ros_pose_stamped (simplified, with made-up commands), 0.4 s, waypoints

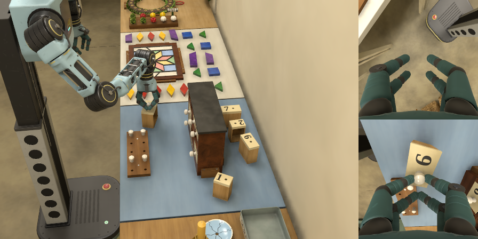R 393 -58 113, 0 -14 -99, 100 -6 1, 14, tips 18 -13 129, 19 17 130, -19 5 127, -19 -6 127. L 88 423 135, 7 -7 -99, -72 -70 0, 30, tips 19 23 131, 19 -23 131, -19 -23 131, -19 23 131. Base. Camera 345 -1480 1215, 10 76 -64, 99 -13 0
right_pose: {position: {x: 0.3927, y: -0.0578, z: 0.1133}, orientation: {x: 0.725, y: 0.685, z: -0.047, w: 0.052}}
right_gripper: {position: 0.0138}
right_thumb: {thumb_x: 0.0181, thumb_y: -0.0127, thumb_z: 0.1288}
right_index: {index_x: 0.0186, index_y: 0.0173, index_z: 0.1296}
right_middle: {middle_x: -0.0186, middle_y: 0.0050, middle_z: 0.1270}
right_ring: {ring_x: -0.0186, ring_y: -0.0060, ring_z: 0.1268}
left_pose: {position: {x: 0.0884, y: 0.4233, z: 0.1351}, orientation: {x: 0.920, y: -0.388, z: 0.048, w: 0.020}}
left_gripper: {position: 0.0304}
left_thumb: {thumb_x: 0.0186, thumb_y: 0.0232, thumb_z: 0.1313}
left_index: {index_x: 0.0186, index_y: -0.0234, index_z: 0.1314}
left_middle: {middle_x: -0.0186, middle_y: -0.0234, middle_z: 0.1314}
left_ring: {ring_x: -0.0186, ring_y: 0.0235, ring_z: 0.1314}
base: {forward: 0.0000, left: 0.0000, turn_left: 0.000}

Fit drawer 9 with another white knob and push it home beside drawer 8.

right_pose: {position: {x: 0.3933, y: -0.0590, z: 0.1318}, orientation: {x: 0.724, y: 0.686, z: -0.055, w: 0.053}}
right_gripper: {position: 0.0003}
right_thumb: {thumb_x: 0.0191, thumb_y: 0.0078, thumb_z: 0.1188}
right_index: {index_x: 0.0186, index_y: -0.0172, index_z: 0.1106}
right_middle: {middle_x: -0.0186, middle_y: -0.0170, middle_z: 0.1120}
right_ring: {ring_x: -0.0186, ring_y: 0.0157, ring_z: 0.1127}
left_pose: {position: {x: 0.0909, y: 0.4235, z: 0.1352}, orientation: {x: 0.920, y: -0.388, z: 0.047, w: 0.020}}
left_gripper: {position: 0.0306}
left_thumb: {thumb_x: 0.0186, thumb_y: 0.0231, thumb_z: 0.1313}
left_index: {index_x: 0.0186, index_y: -0.0237, index_z: 0.1314}
left_middle: {middle_x: -0.0186, middle_y: -0.0237, middle_z: 0.1314}
left_ring: {ring_x: -0.0186, ring_y: 0.0238, ring_z: 0.1314}
